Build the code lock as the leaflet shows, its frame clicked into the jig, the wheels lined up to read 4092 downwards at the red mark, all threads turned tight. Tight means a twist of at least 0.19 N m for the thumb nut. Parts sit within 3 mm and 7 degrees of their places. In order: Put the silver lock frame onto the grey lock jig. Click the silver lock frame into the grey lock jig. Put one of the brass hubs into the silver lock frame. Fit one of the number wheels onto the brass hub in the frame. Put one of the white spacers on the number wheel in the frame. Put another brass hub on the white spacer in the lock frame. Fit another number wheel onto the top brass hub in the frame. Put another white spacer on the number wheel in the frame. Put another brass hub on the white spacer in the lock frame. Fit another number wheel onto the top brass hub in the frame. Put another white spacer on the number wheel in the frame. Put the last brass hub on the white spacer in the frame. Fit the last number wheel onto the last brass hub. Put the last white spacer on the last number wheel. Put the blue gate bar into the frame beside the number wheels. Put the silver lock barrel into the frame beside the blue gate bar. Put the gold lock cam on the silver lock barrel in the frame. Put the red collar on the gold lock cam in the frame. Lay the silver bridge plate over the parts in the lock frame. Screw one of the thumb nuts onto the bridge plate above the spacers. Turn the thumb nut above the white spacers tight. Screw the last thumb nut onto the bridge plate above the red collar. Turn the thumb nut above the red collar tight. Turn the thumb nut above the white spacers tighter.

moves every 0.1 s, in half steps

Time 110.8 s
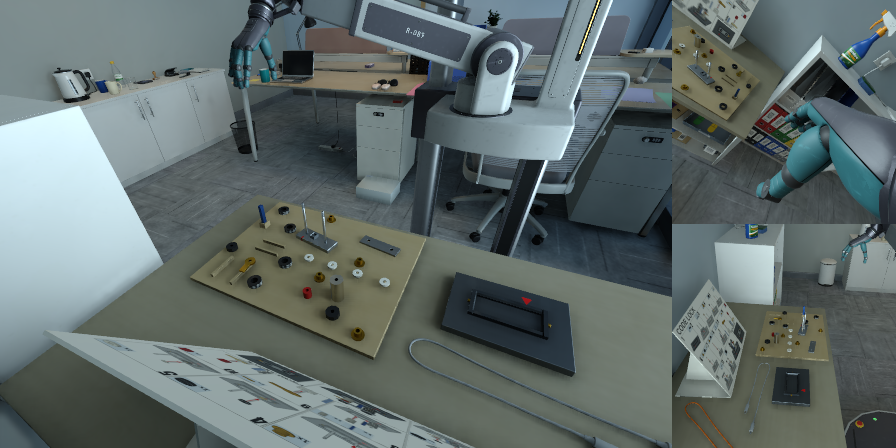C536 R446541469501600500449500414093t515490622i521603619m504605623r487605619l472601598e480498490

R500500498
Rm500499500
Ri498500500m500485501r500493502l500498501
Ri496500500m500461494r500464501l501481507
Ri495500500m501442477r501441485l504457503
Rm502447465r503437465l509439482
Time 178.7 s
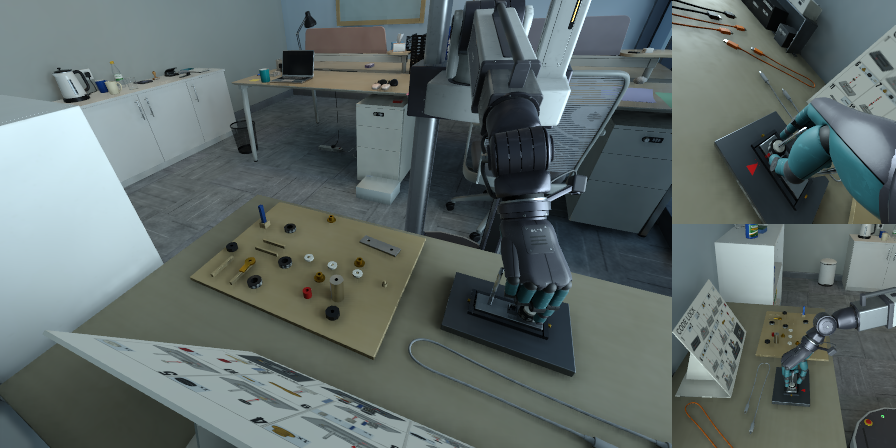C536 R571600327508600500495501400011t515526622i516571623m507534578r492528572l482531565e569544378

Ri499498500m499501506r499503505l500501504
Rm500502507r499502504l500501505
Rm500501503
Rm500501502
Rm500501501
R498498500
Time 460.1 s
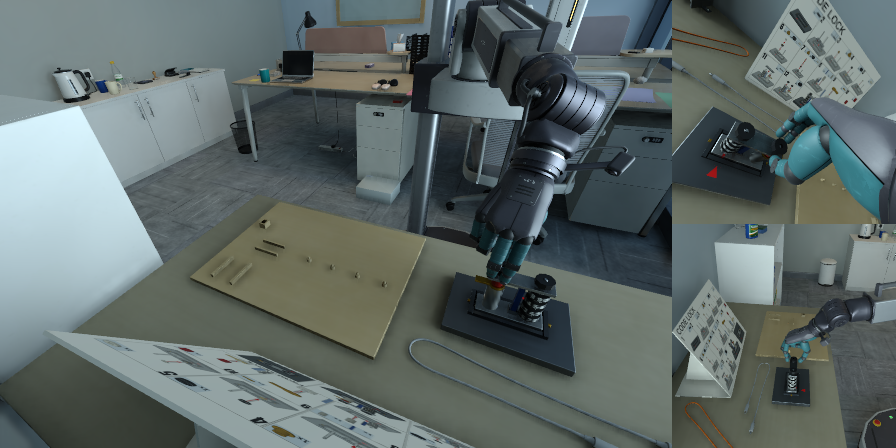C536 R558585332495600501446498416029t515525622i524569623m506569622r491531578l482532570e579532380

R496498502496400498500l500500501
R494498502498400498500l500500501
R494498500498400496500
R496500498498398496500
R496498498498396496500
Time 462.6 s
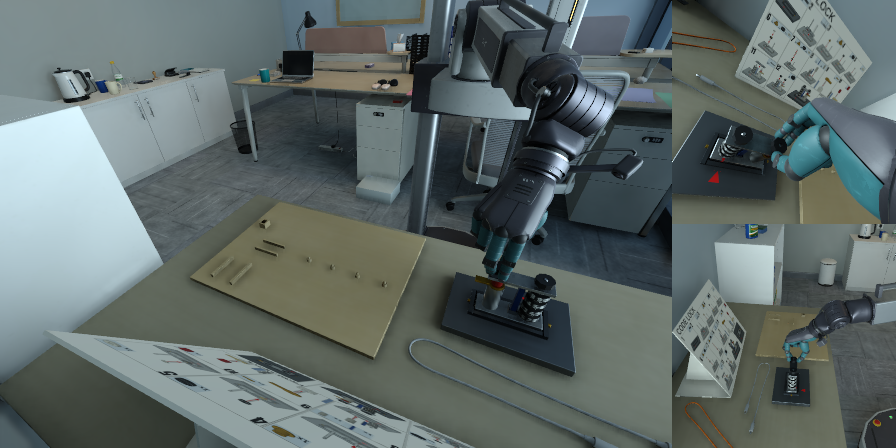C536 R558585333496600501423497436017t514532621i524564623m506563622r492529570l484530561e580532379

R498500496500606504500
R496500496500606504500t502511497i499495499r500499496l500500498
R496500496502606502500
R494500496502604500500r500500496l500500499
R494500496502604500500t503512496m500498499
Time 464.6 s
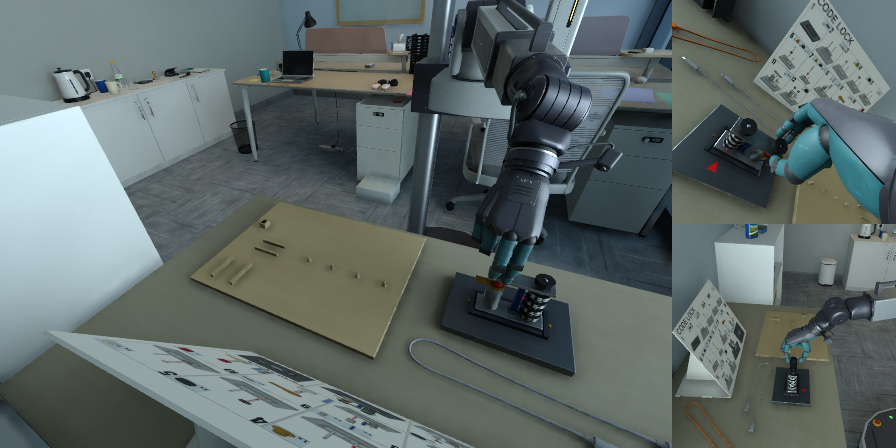C536 R558585332495600500456498410028t515526622i524569623m506569622r492529573l482531564e577532382

R494498500496402498500l500501504
R494498500498400496500r500501503l500501502
R496498498498398496500r500501503l500501502
R496498498498396496500m500500501l500501502
R496500498498396496500l500501504
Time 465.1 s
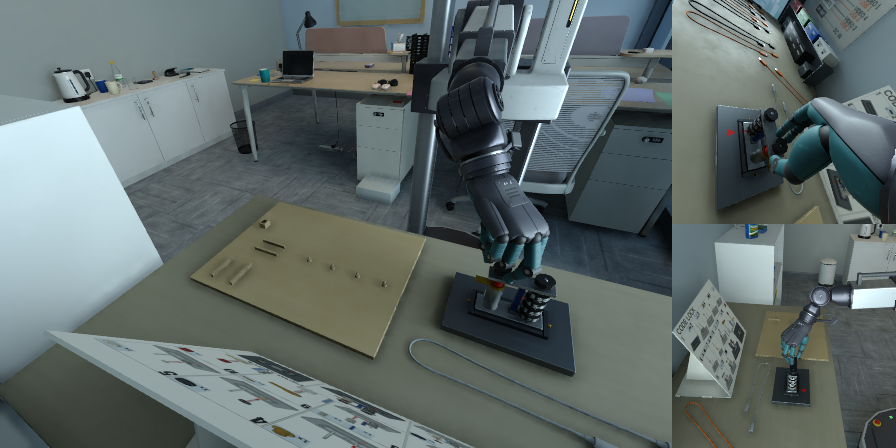C536 R558585333498600496548497413028t515526621i524569623m506569623r491531578l482532568e554532382

R496500498500396496500
R496500498500394498500l500500502
R496500498502396498500i500501501m500498500
R498498498502408498500t500503501i500498501m500495500
R498498498502424496500t500504501i500496500m500494500
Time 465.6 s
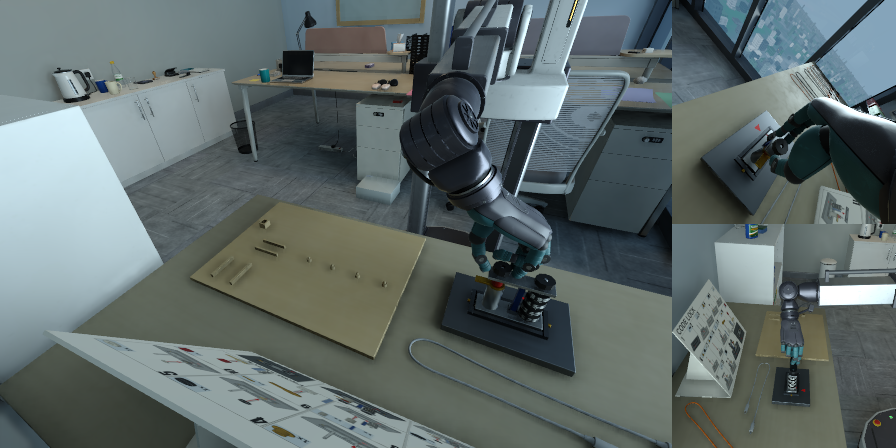C536 R558585332503600495598497479027t515526622i524569624m506567623r491531579l482532570e538533360

R498498498502452498500i500492499m500494500
Rt500505500i500491499m500499500
R498500500t500506499i500494499
Rt500503499i499500500m500497499
Rt501507498i499498500m500494498r500499497l500500499
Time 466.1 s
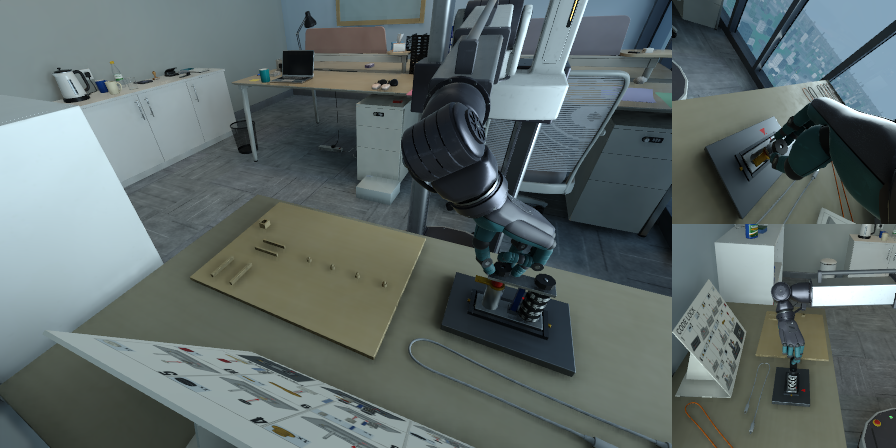C536 R558585332504600497600496500019t515530623i524563623m506565623r491531579l482532570e537533353

R498500500502522500500t501509497i499497499m500492498r500499496l501499496
R498500500502552500500i499496499m500493498l502499496
R498500502500578500500t501510497i499494499m500492498r500499496l502500496
R498500502498594500500t501511497m500492497r500499496l502500496
R500500500498602500500t501512496i499493498m499491496r500499496l501499496
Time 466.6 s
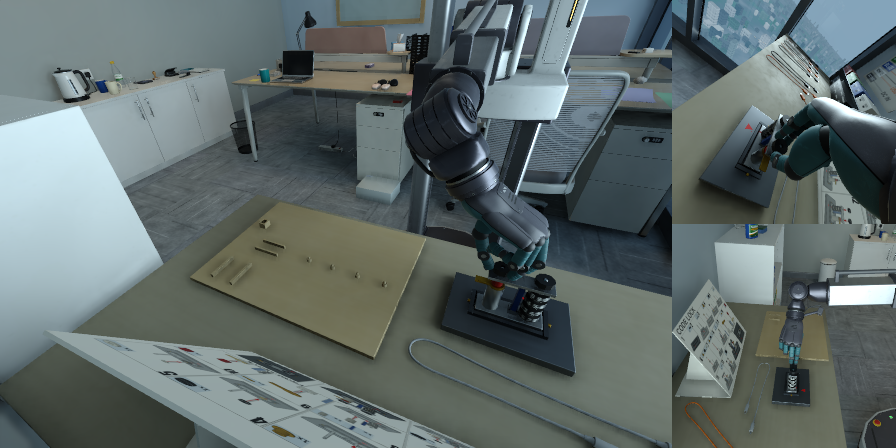C536 R558585332501600496580497441017t515531622i524563623m507564624r491530574l484532564e541533368

R500500500498606500500r500499496l501499496
R498500500498606500500r500499496l500499496
R498500500498604500500i499494499m500492497r500499496
R498500500498602502500i499493499r500499496l500500497
R498500500500602502500r500499496
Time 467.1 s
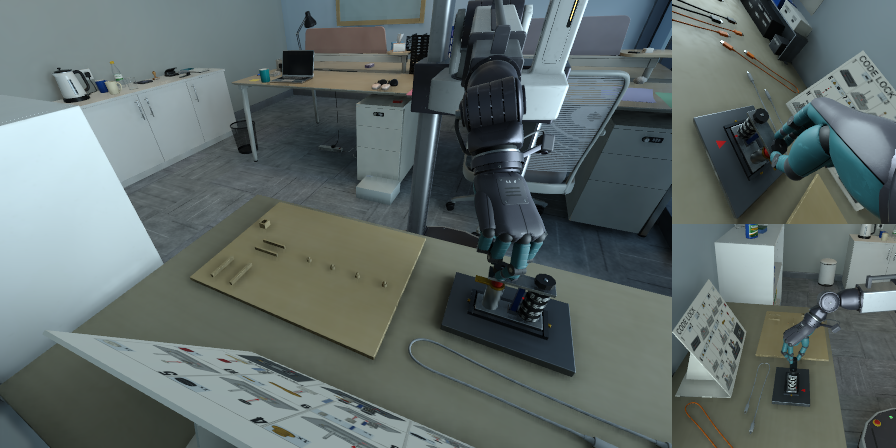C536 R558585332497600497495497400017t516531622i524564623m506563623r492528568l484530558e561532385

R500500500500600502500
R500500498498598502500r500500496l500501499
R498500498500602502500
R496500498500604502500
R496500498500604504500
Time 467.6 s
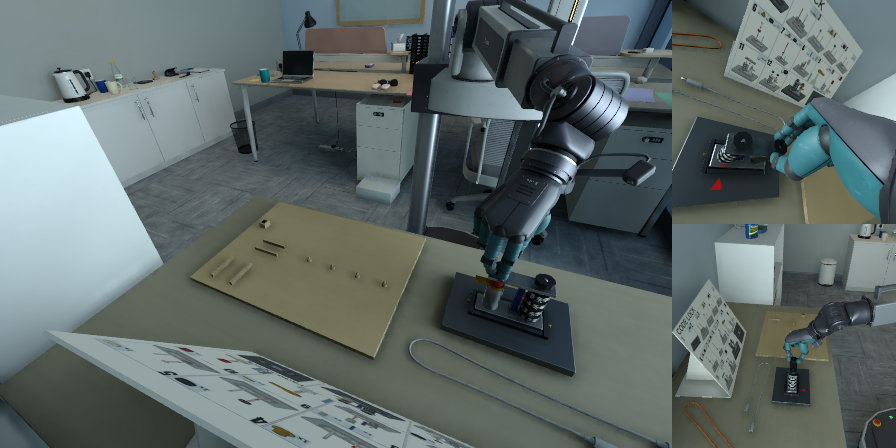C536 R558585332496600500422497438017t515530622i524562623m507562623r492528565l483531556e582532377

R496500500502604504500
R496500500502606502500
R496500500502606500500t501514496i499495499m499494498r500501498
R496500500504606500500
R496500500504604500500t501514496i499496499
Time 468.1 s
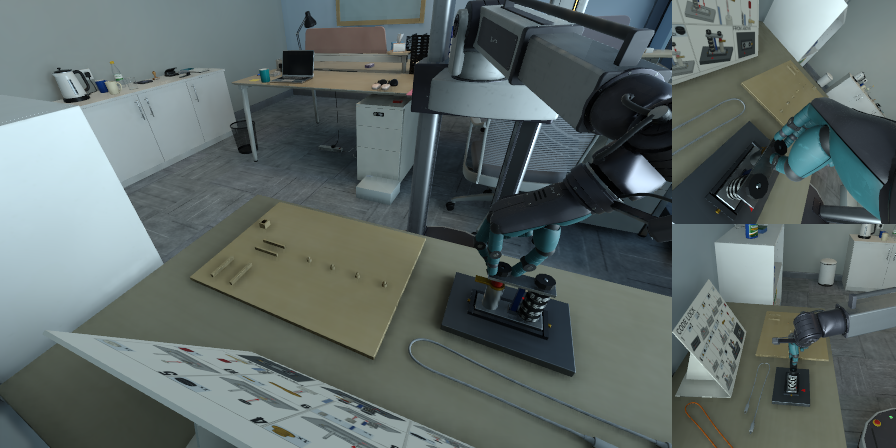C536 R558585332497600504405496531017t515529622i524561623m506561623r492529565l483531556e588533350

R496500500504596500500t500507498i500498500m500498499r500500499
R496500500504580500500t501500500i500501500m501500500r500499500
R498500500504536500500t501499500m501501500
R498500500502478500500i500502500
R500500500500434498500t500499500m500501500
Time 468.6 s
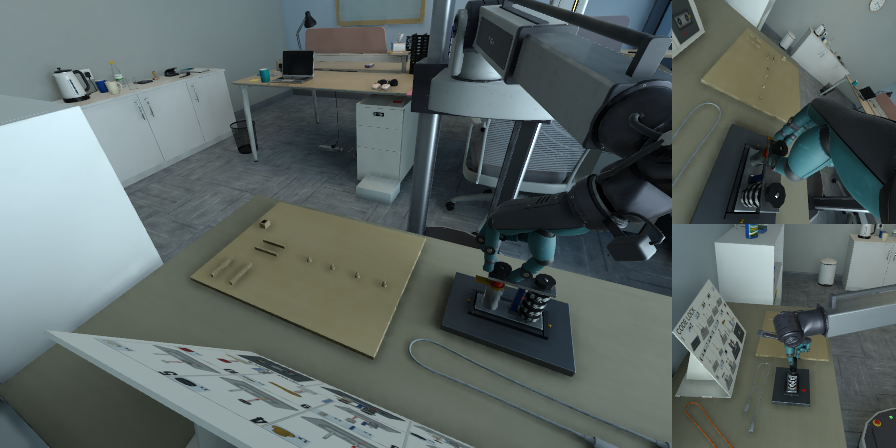C536 R557585332499600506428495569020t515527623i524562623m507563623r492528565l483531556e583533337

R500500502500408498500t500499500i500502501m500502500
R500498502500398500500t499495499i500506500m500506499r500500501l500500501
R500498502500396502500t500497499i500506500r500501505l500500506
R500500502498396500500t500499500i500505500m500504500r500501506l499500509
R500500502498394500500t500502500r499503507l499501510
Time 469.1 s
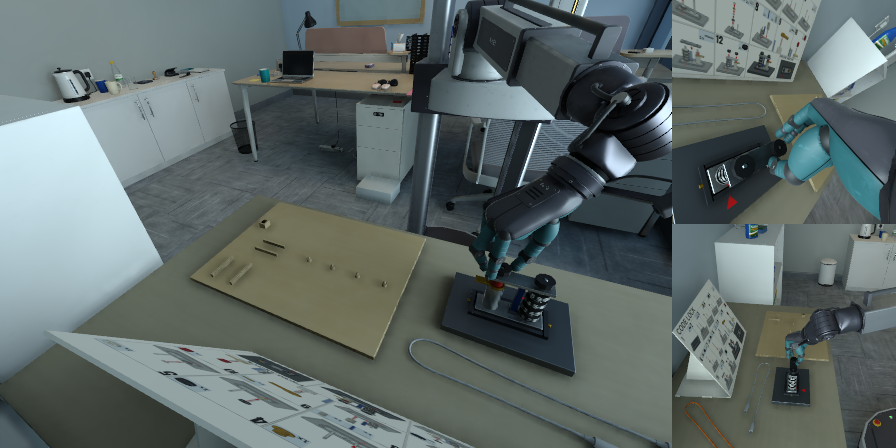C536 R558585332496600504403497475030t515524622i524569624m507569623r492529571l482531563e588533363

R500500502498394500500r499502506l499501505
R498500502498394500500r499502505
R498500502498398498500r500501503l500501502
R496500502498400498500r500501503l500500504
R496498500496400498500
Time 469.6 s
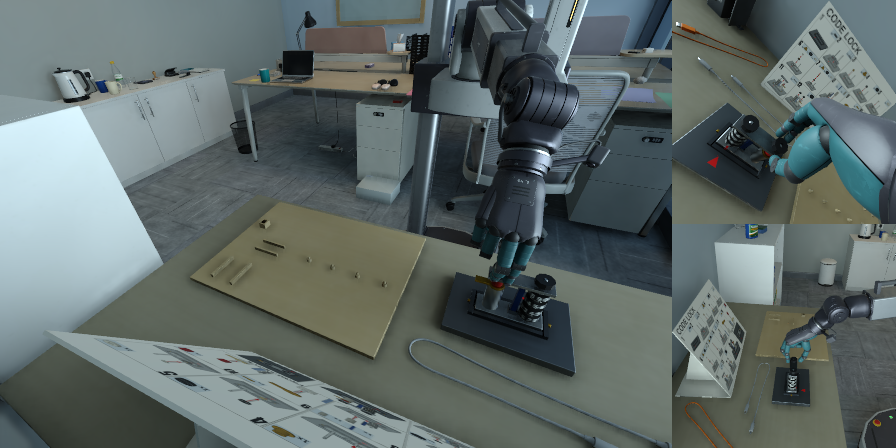C536 R558585332495600500458498409028t515526622i524569623m507569623r491531577l482532568e574532383

R496498500496400498500r500500501l500500503
R494498500498400498500
R494500498500396496500
R496500498500394496500
R496498498498396496500
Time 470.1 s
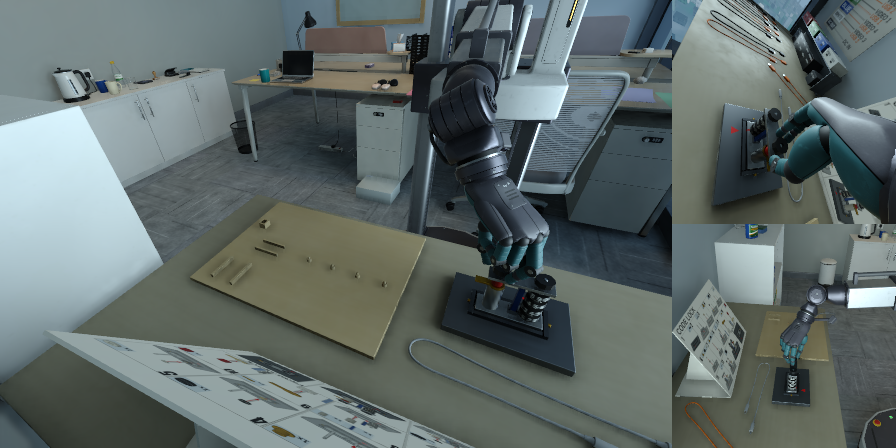C536 R558585333499600496558497419028t515526622i524569623m507569623r491531578l482532570e551533380

R498498498500394496500
R496500498502394498500
R496500498502402498500t500503500i500496500m500496500
R498498498502416496500t500505500i500494500m500494500
R498498498502452498500i500494500
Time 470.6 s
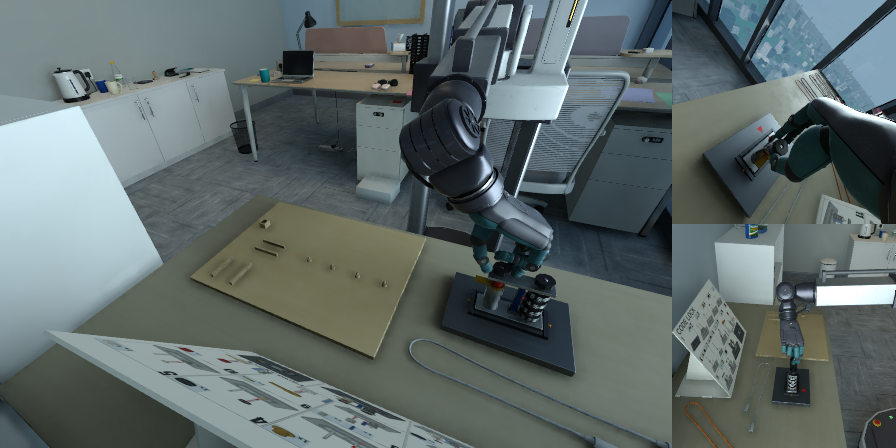C536 R558585332503600496599496487023t515528622i524566623m507566623r491531578l482532570e538533357

R498500498502510498500t500504500i500493499m500494500
R498500500502560498500t500504500i500494499m500500499
R498500502500588500500t500503499i499498500m499497499
R498500502500600500500t501507497i499497499m499494497r500499497l501500499
R498500500498604500500t502511496i498494499m499491497r500499496l502499496
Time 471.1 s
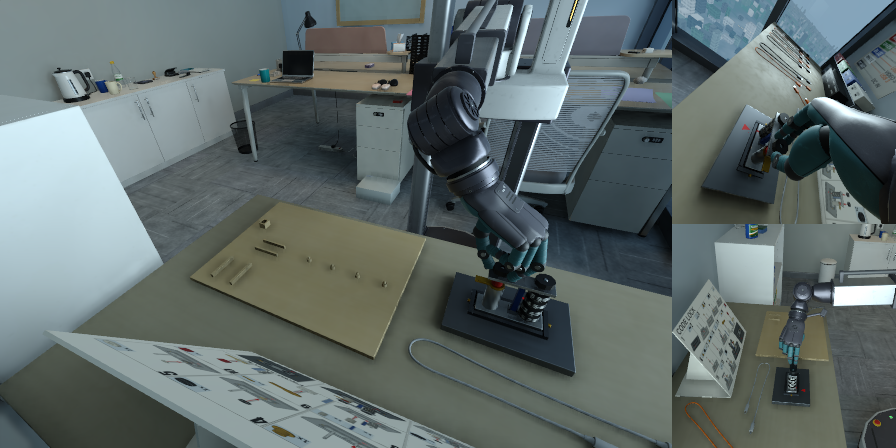C536 R558585332501600496573496431018t515532621i524563623m506565623r491531577l482532569e543533371

R498500500498604500500r500499496
R498500500498606500500r500499496l502499496
R498500500500604502500t501509497i499493498r500499496l502499496
R498500500500600502500r500499496
R498500498498600502500t500509497r500499496l501499496
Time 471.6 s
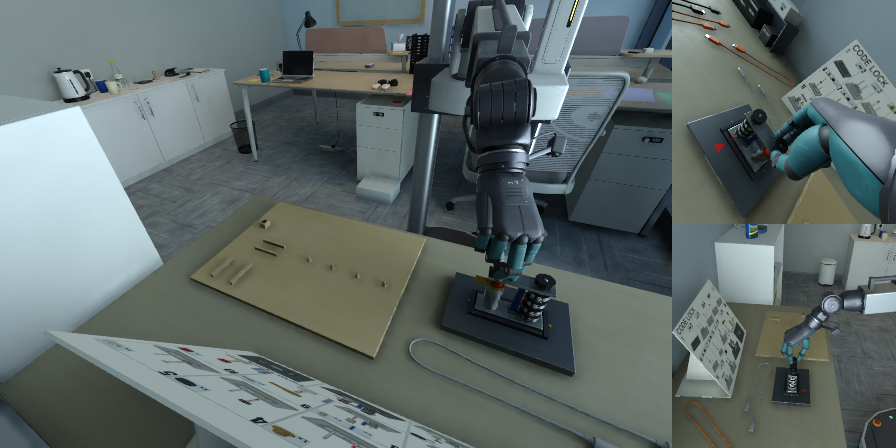C536 R558585332498600498494498400016t516532621i524563623m506564623r492530573l484530563e564532385

R498498498498600502500r500499496l500500497
R498498498500600502500
R498500498500602502500m500494498r500499496l500500498
R496500498500604504500
R496498498502604504500r500500496l500501498
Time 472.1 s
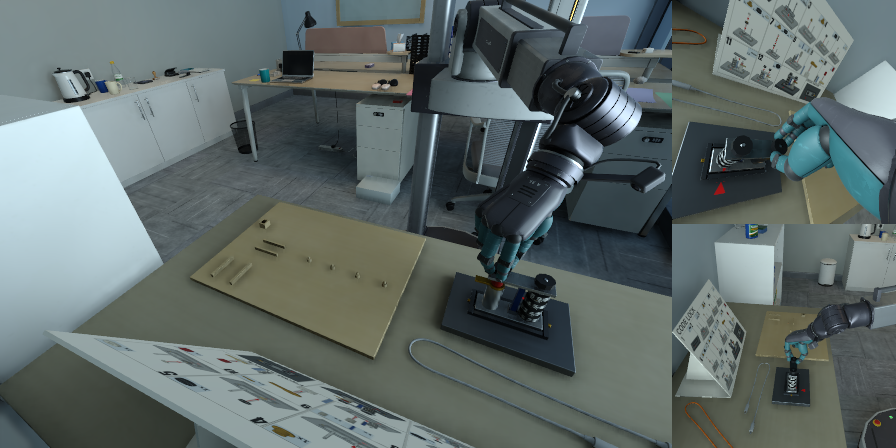C536 R558585332496600501415497447016t516531621i525563623m506563623r492528568l483530559e584533374

R496500498502606502500
R496500498502606502500t500511496i498494499m500496498r500500496l500501499
R496500500502606500500
R496500500504604500500
R496498500504598500500t501508498i499497499m500498499
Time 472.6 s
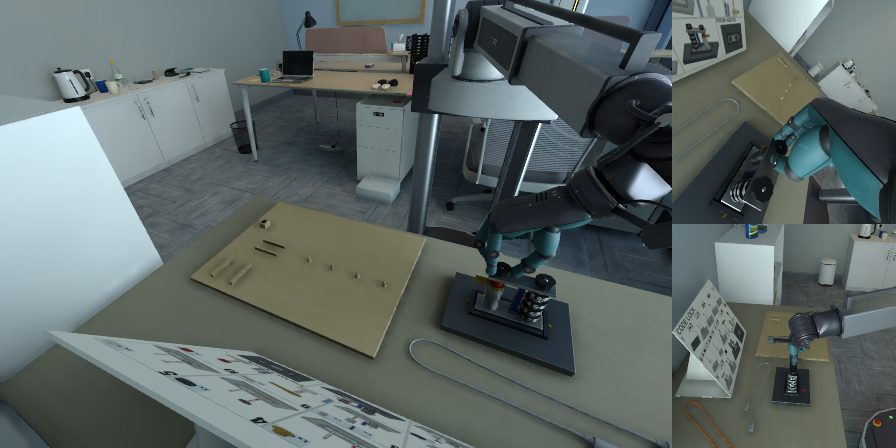C536 R558585332497600505414495551017t515530622i524561623m506562622r492528565l483531557e587533347

R496498500504586498500t500502500i500499500m500499500r500501500
R496498500502564498500t501500500i500501500m500501500r500500501
R496498500502536498500t501500500i500501500
R498500500t501500500i500502500m500501500
Rt501500500i500502500m500501500
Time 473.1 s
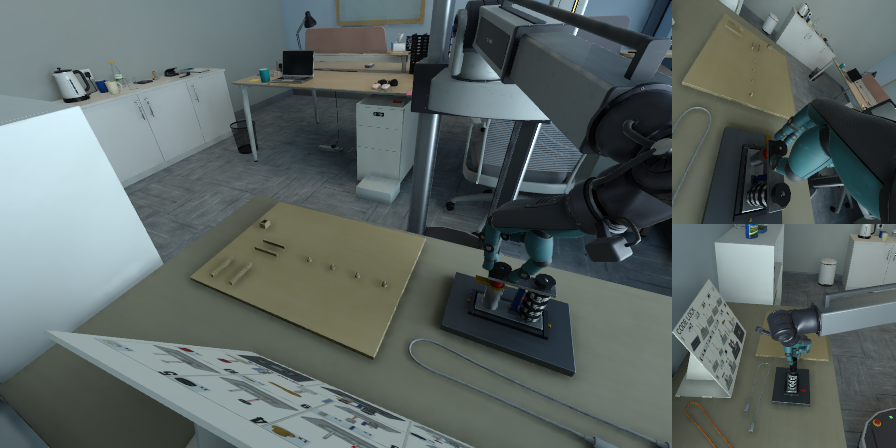C536 R558585332500600506441495580020t514528622i524563623m506563622r492528566l483531557e580533334

Rt501498499i500504499m500503500
Rt502497499i500503500m500503500
hold
R498500500500494500500t500499500i500502500m500503500r500500503l500500502
R498500500500468500500r500500505l500500508
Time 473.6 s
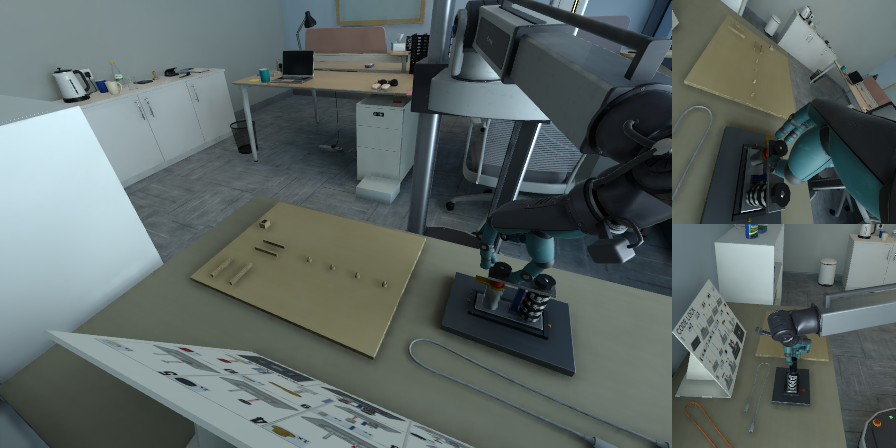C536 R557585332500600506436495577027t515525621i524567623m506567623r492528567l483531558e580533334

R500500500500440500500t499501501i500502500r499502508l500500506
R500500502500416500500r499502507l500501508
R500500502500402500500
R500500502498396500500i500501500r500501503l499501504
R500500502498396500500r500501502
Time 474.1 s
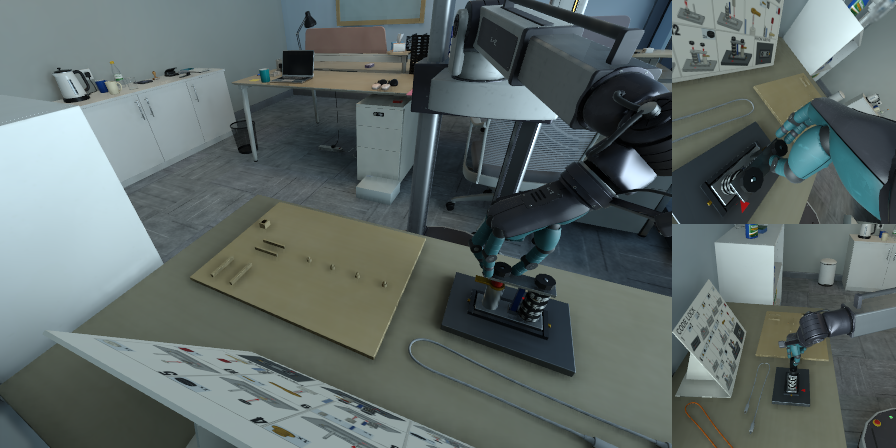C536 R558585332496600505400496503027t515526622i524569623m506569623r491531576l482532567e589533354

R498500502498396500500l500501502
R498500502498396500500l500500503
R498500502498394500500
R500500502496394500500l500500502
R498500504496398498500
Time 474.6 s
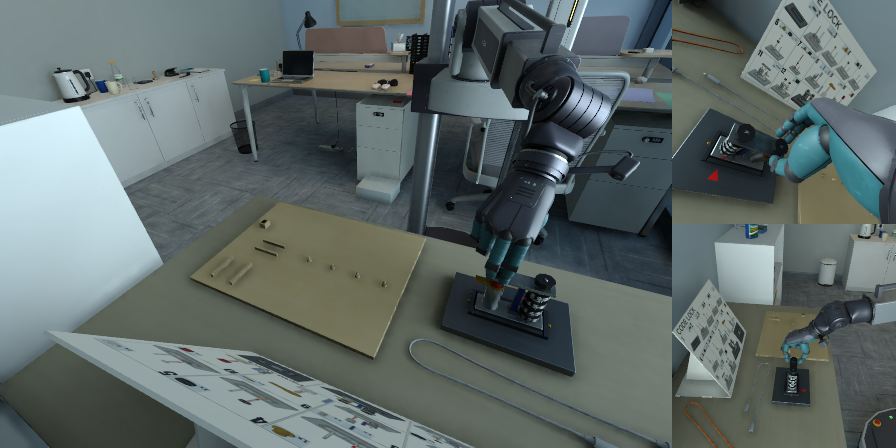C536 R558586332494600500442497418028t515526622i524569623m506569623r491531578l482532570e580533380

R496498502498400498500
R494498500498400498500
R494498500498400498500
R496498500498400496500
R496498498498398496500
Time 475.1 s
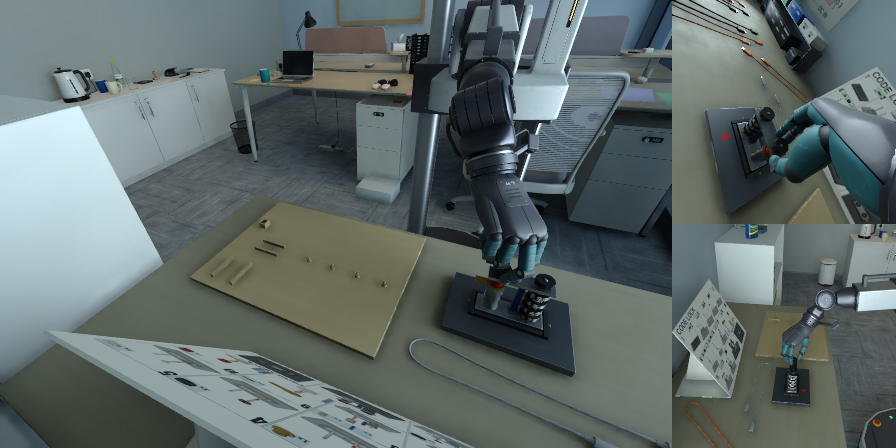C536 R558585333497600496532498405028t515526622i524569623m506569623r491531578l482532570e558533384

R496498498498394496500
R496498498500394496500
R496500498500394498500
R496500498500398498500t500502500
R496500498502408498500t500506500i500496500m500496500
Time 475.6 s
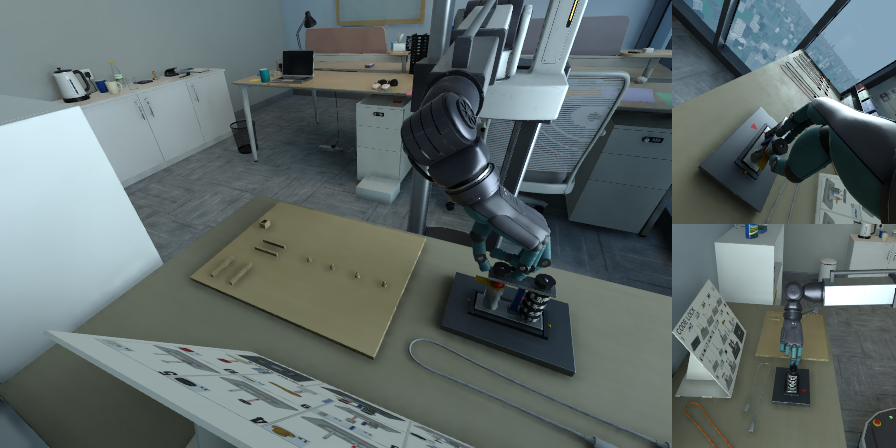C536 R558585332502600495594497465028t515526622i524569623m506569623r491531578l482532570e539533364

R498500498504428498500
R498500500502482498500t500505500i500496500m500496500
R498498500502538498500t500505500i500496500m500496500
R500498502502576498500t500501499i499500500m501500500
R500500502500596500500t502505498i499498499m500498499
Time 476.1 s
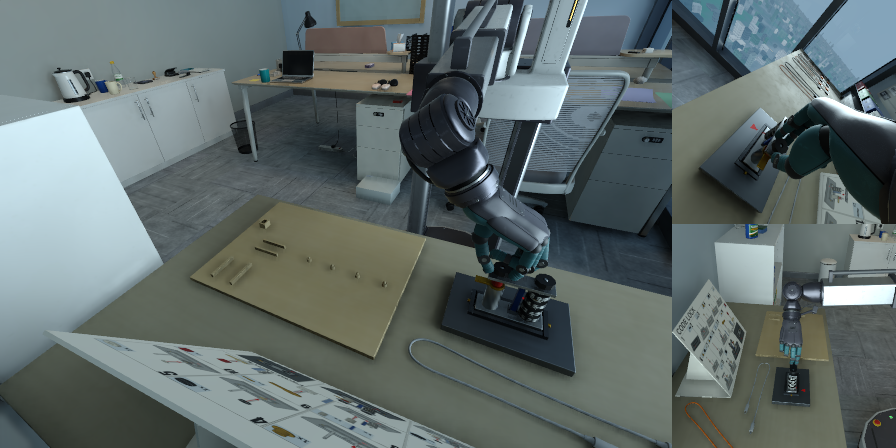C536 R558585332502600496589496455019t513531622i524565623m506565623r491531578l482532570e539533363

R500500502500604500500t503510496i499496499m500496498r500499496l501500497
R500500502498604500500t504513496i499494499m499494498l502499496
R500500500498604500500t503512496r500499496
R500500500498606500500r500499496l502500496
R502500500498602502500t504512496i499493498r500499496l501500496
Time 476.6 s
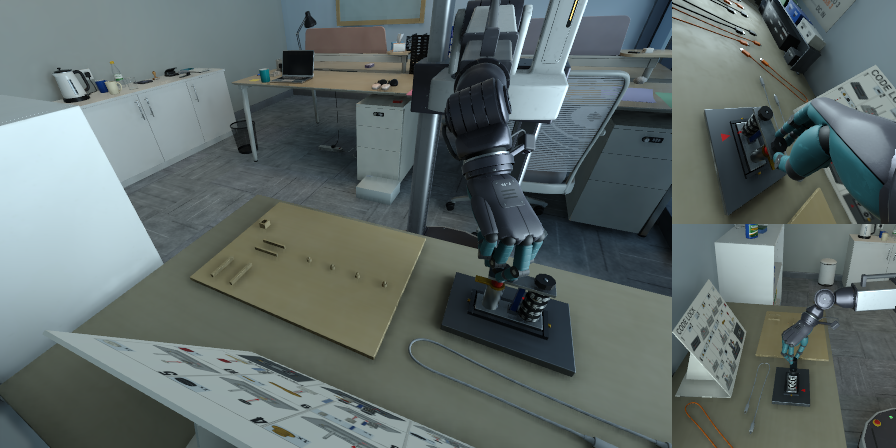C536 R557586332498600497522497402017t511533621i524566623m506563622r491530574l483531565e557533384

R504498500498600502500t505512496r500499496
R504498498498600500500r500499496l501499496
R506498498500600500500t510510497m500497499r500499496l501500496
R504498496500602502500i499493499r500499496
R502498494500604504500r500499496l500500498
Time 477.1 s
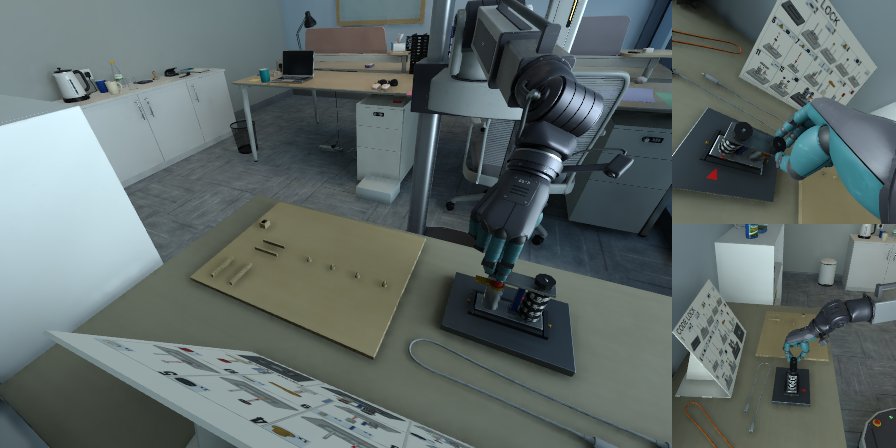C536 R557586333496600500434498425013t509535621i524565623m505561622r492529569l484531559e579533381

R502498494500606504500t507510497r500500496l500500498
R501500492500606502500r500500496
R499500492502606502500
R497500492502606502500
R495500492502604500500
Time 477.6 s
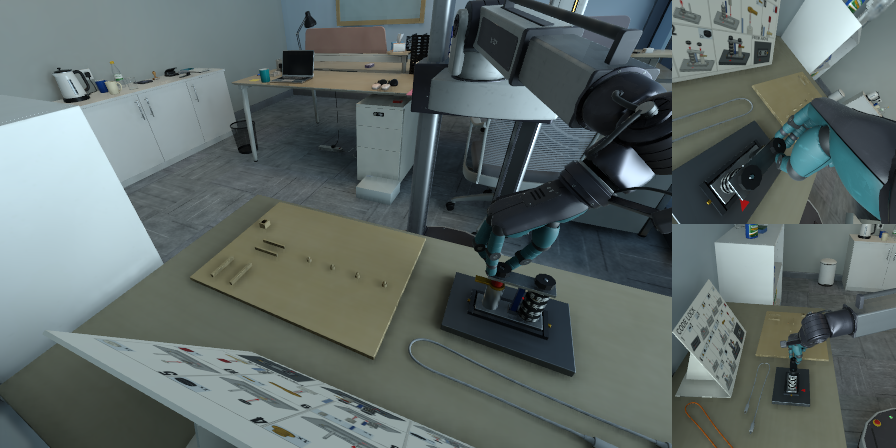C536 R558585333497600504403496524013t508534621i524564623m505560621r492528565l483531556e589533355

R496500494502604500500t508510497i499495499m501500500
R494500494502594500500t504505499i500498500m501500500
R494498494504576500500t501500500i500501500m499500500r500500501
R492498497504530500500t500499500m499500500r500500501
R494500496502474500500i500501500m499501500r500500499
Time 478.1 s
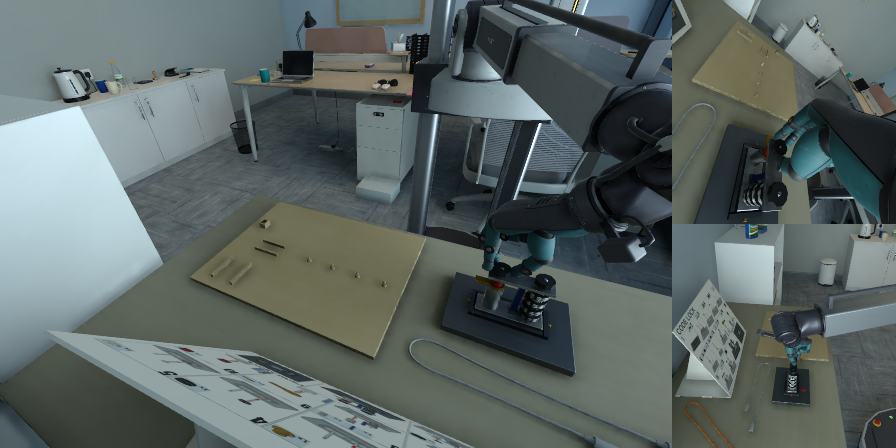C536 R558585332499600506431495572018t506530621i524564623m505561622r492528566l483531557e582533336

R498500498500432500500t502500500i500502500r500500499
R498500500500408500500t502500500i500503500m500502500
R498500502500398500500t503496500i500505500m501505500r500500502l500500502
R500500502500394500500t505496499i500503499m501507500r500500503l500499505
R500500502498394500500t507497500m501505501r499502507l499501507
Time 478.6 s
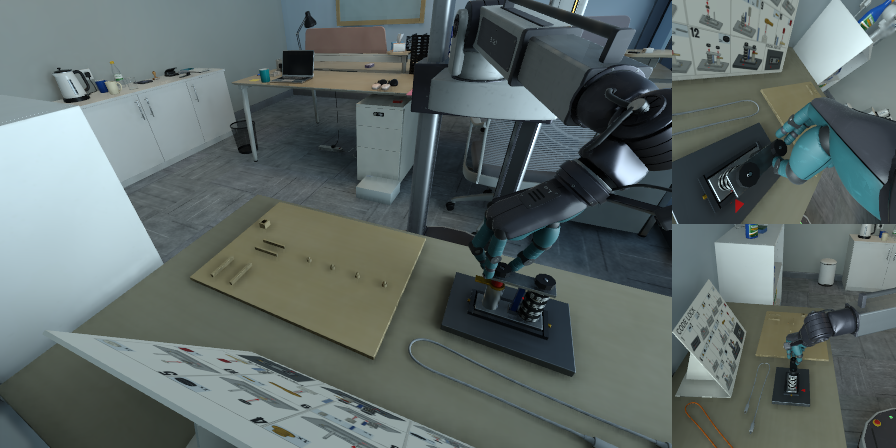C536 R558585332496600505400496492027t511526621i524569623m506568622r492528568l483530559e589533358

R500500502498396500500i500500499r499502506l500500508
R500500502498396500500t503500501r500501505l499502508
R498500502498394498500r500501504l500501505
R496500502498398498500r500501503l500502504
R496500502496400498500r500501502
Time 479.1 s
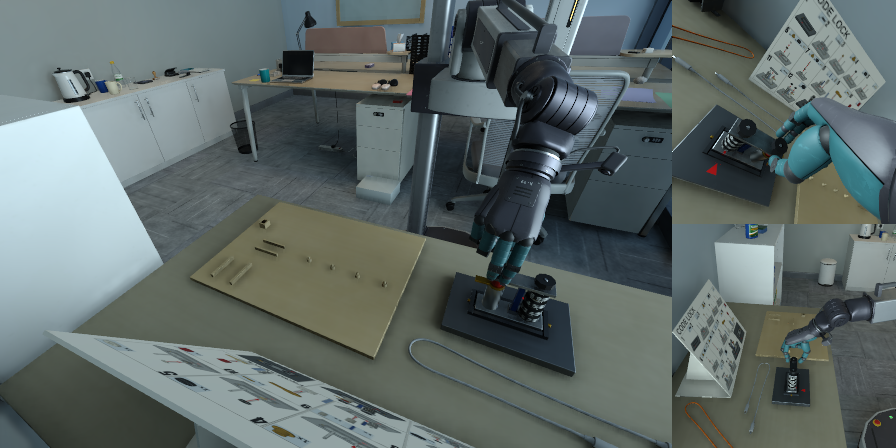C536 R558586332495600500451498413028t515526622i524569623m506569623r492531576l482532568e578533381

R496500500496400498500r500501502l500501502
R496498500498400498500
R496498500498400496500
R496498498498398496500l500500501
R496498498500396496500
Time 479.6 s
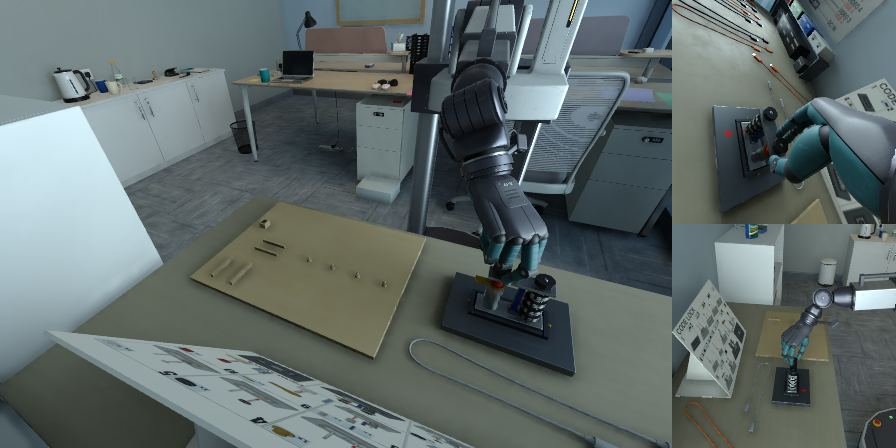C536 R558586333497600496533497406028t515526622i524569623m506569623r492531578l482533569e555533383

R496498498500394496500
R496500498500394496500l500500501
R496500498502394498500
R498500498502402498500t500504500i500499500m500496500
R498500498502418496500t500506500i500497500m500495500
